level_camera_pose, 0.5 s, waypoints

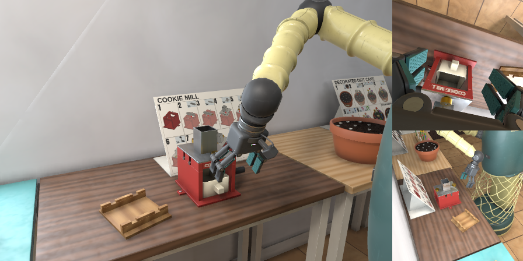R 101 335 703, -18 92 34, -90 -1 -44, 105. Base. Camera 469, 0 30 95, 100 1 0
R525584426482592534410499456105 B500500500

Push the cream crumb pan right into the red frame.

R526582425483592534410499456112
